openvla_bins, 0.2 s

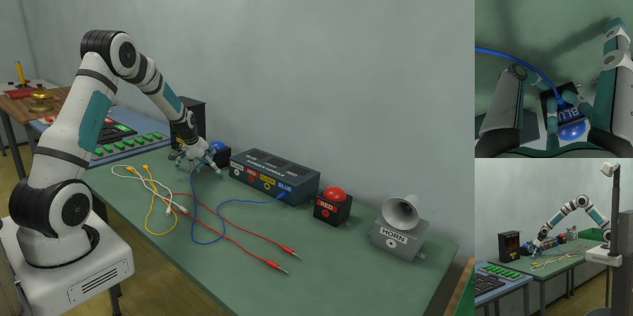R -142 27 1290, 20 64 74, 39 -75 54, 24, tips 0 -21 133, 104 -34 137, 14 16 132, -13 12 130, -103 -34 137. Base. Camera 582, 2 -91 -41

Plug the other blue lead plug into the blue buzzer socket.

128 128 128 128 128 128 83 128 121 128 133 127 124 128 129 128 125 135 129 126 127 126 128 128 128
